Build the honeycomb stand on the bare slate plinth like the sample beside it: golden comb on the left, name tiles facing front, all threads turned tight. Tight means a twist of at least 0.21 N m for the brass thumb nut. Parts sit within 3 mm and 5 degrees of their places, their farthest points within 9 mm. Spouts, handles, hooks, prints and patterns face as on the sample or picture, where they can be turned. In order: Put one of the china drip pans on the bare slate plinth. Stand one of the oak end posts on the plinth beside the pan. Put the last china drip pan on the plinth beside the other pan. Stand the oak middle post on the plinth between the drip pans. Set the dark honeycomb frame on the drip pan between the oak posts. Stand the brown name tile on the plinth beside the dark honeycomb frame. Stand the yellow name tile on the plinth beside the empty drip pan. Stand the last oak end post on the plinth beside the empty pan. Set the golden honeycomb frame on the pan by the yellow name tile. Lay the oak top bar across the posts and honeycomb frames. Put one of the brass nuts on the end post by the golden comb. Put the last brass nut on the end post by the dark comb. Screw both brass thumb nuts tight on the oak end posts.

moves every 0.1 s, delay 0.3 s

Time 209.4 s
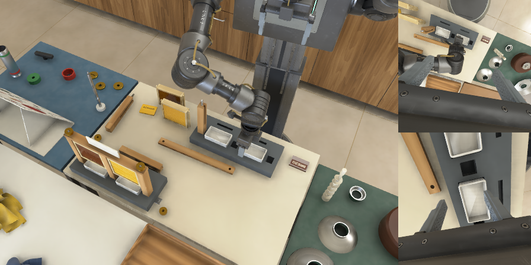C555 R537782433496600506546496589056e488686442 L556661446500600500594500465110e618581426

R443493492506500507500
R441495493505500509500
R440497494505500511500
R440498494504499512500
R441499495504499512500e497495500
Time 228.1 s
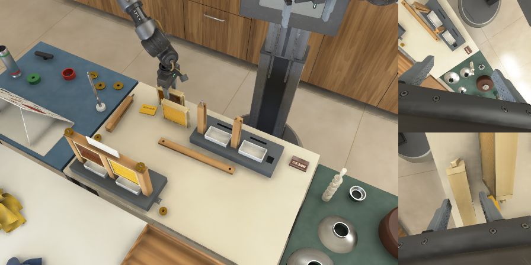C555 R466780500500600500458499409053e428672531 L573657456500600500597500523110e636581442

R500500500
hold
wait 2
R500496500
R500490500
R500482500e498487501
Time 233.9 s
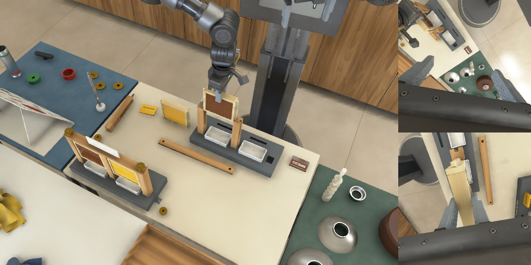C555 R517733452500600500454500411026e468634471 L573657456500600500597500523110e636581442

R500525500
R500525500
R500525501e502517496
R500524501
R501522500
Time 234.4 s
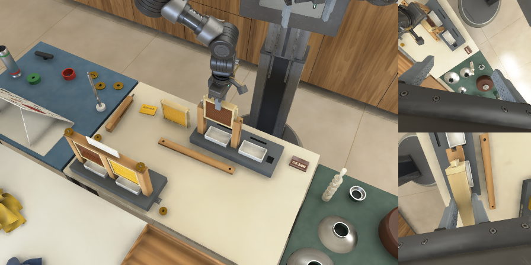C555 R517746452500600500454500411026e468645468 L572657456500600500597500523110e636581442

R500516501
R500510500
R500504500
hold
hold
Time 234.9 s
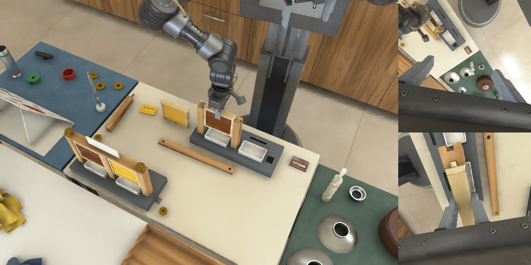C555 R517757452500600500454500411026e469653467 L573657456500600500597500523110e636581442

R500500501
R500501500
R500502500
R500503500
hold
R500499500
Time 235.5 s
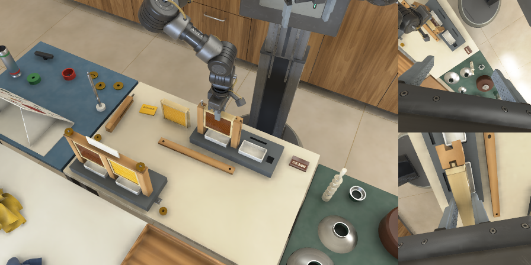C555 R517758452500600500454500411026e469654466 L573657456500600500597500523110e636581442

hold
R500499500
hold
hold
hold
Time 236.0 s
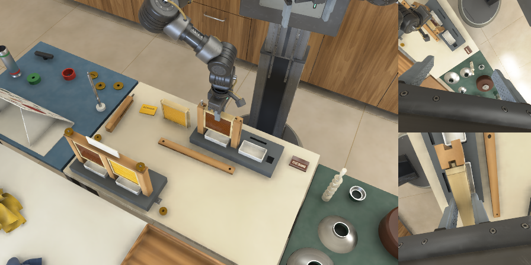C555 R517759452500600500454500411026e469654467 L573657456500600500597500523110e636581442

R501500501500500500518
hold
hold
hold
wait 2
R500499500
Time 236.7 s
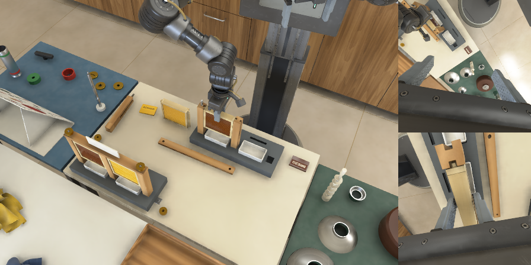C555 R517759452500600500454500411044e469654466 L573657456500600500597500523110e636581442

R500496500
R500492500500501500500
R499486500
R499480501500502500500
R497471502500505500500
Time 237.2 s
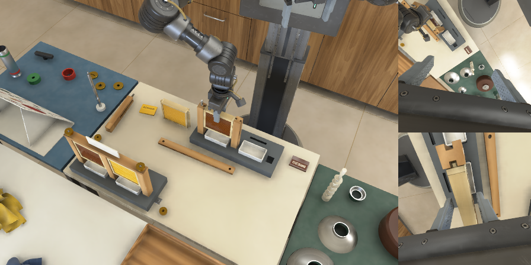C555 R517758452500600500454500411044e469653467 L573657456500600500597500523110e636581442

R495464504500509500500
R492459505500514500500
R490458506500518500500
R489461506500521500500e488468517
R489467506500522500500e491472516
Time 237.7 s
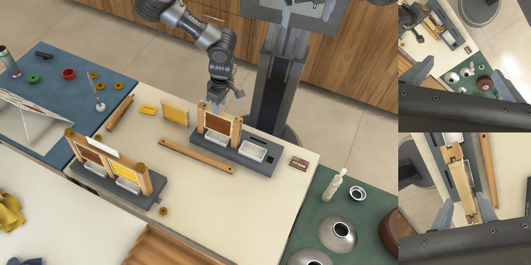C555 R515743453500600500445500417044e465641471 L573657456500600500597500523110e636581442

R491474504500521500500
R494483502501519500500
R495490501501514500500
R497495500500509500500
R499498500500504500500
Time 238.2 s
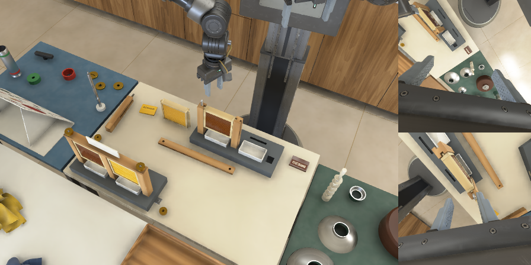C555 R510726456500600499418500443044e460628478 L573656456500600500597500523110e636581442

hold
hold
hold
L500500499500499500500
L499503497501495500500
L498507492502489500500
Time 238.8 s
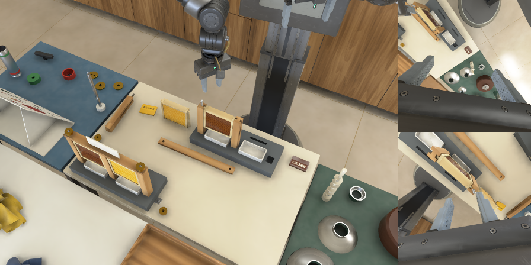C555 R509724456500600500412500453044e459627479 L573657456500600500597500523110e636581442

L498513486504481499500
L497518480505473498500
R500500499 L498525475506466497500
L499531472507461496500
L502538469507456494500
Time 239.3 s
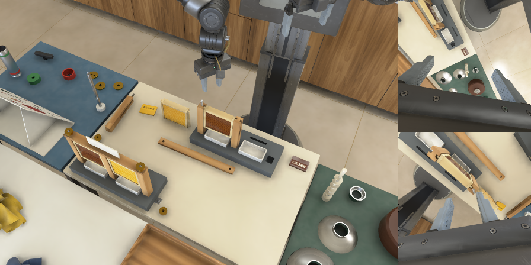C555 R509724456500600500412500453044e459627479 L572662451501600506587497548110e634586436

L505544468506452491500e498534474
L509549469505450488500
L514553471505450486500
L518556474504450484500
L522558477502452482500e501542479
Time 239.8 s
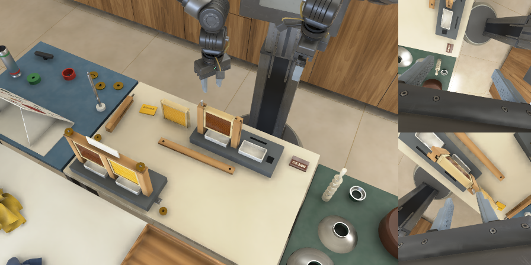C555 R509724456500600500412500453044e459627479 L574683434504598520521479595110e633604421

L525556482501456481500e501537484
L526552487500460481500
L526547491499465482500
L523538494498472484500
L519530496498479488500
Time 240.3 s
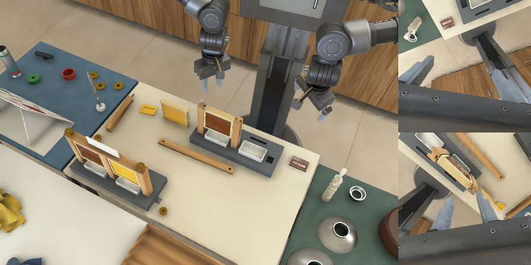C555 R509724456500600500412500453044e459627479 L586713423513593533436483575110e634626411

L514521499499485491500
L508512500499491495500
L503503500
hold
hold
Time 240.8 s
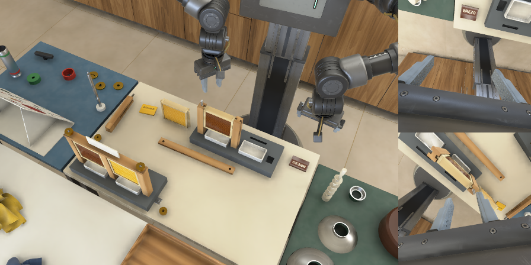C555 R509724456500600500412500453044e459627479 L595728421520591538412500547110e635638407

hold
L500508500500500500480e495497501
L500517500e492499501
L500527500e492511499
L500536500501500500500e492523497
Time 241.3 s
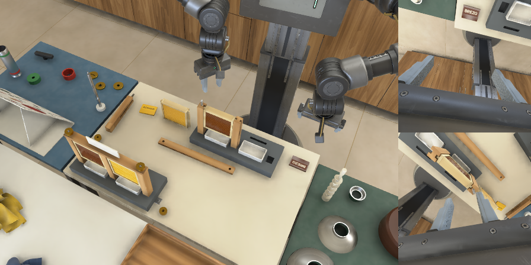C555 R509724456500600500412500453044e459627479 L595729422520591537412500547110e635637408

L501549500e492537496
L500555500e492543496
L500559500
L499559500499501500500
L500557500
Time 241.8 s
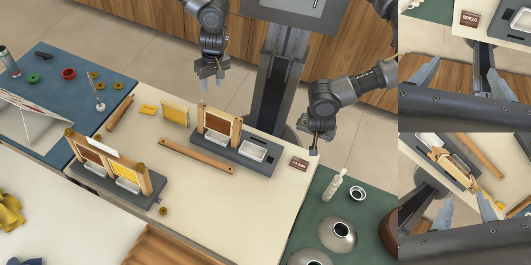C555 R509724456500600500412500453044e459627479 L595751421520590539411500547090e630652406

L499553501
L499543500
L499534500
L500523500e498521506
L500514500e503516505
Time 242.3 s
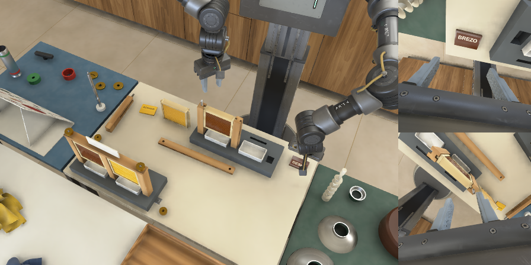C555 R509724456500600500412500453044e459627479 L595779422521590538412500547090e623673409

L501506500e503507502
L501502500499500500500
hold
hold
L500504501
